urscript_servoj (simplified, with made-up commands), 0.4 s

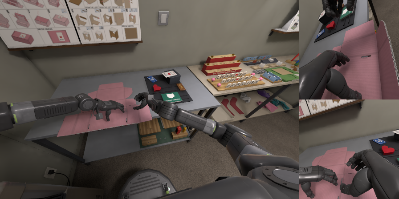R joints 38 37 -54 122 12 -53 103, 483 -22 940, 27 76 -60, 96 -25 12, 50, tips 15 14 124, 21 79 125, 4 80 125, -13 80 121, -27 82 109. L joints 94 40 -118 94 98 -26 -13, 501 117 830, 1 0 -100, -50 87 0, 90, tips 15 6 124, 21 -100 126, 4 -99 125, -12 -100 122, -28 -100 105. Torso joints 290. Base. Head -12 44. Camera 93 -17 1380, 67 -15 -73, -21 -98 1
right: servoj([0.6596, 0.6544, -0.9348, 2.1267, 0.2115, -0.9304, 1.7987])
right: rq_move(121)
right: set_thumb([0.015, 0.014, 0.124])
right: set_index([0.021, 0.079, 0.125])
right: set_middle([0.004, 0.080, 0.125])
right: set_ring([-0.013, 0.080, 0.121])
right: set_little([-0.027, 0.082, 0.109])
left: servoj([1.6371, 0.6960, -2.0649, 1.6342, 1.7077, -0.4510, -0.2308])
left: rq_move(16)
left: set_thumb([0.015, 0.006, 0.124])
left: set_index([0.021, -0.100, 0.126])
left: set_middle([0.004, -0.099, 0.125])
left: set_ring([-0.012, -0.100, 0.122])
left: set_little([-0.028, -0.100, 0.105])
set_torso([0.290])
set_base([0.000, 0.000, 0.0000])
set_head([-0.2085, 0.7765])

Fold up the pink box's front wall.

right: servoj([0.6673, 0.6279, -0.8556, 1.9212, 0.4121, -0.7580, 1.8851])
right: set_thumb([0.014, 0.014, 0.124])
right: set_index([0.021, 0.080, 0.126])
right: set_ring([-0.013, 0.080, 0.122])
left: servoj([1.6070, 0.6970, -2.0367, 1.8224, 0.9852, -0.5552, 0.7084])
left: set_thumb([0.015, 0.005, 0.124])
left: set_index([0.021, -0.099, 0.125])
left: set_ring([-0.013, -0.101, 0.122])
left: set_little([-0.028, -0.100, 0.104])
set_base([0.000, 0.000, -0.0003])
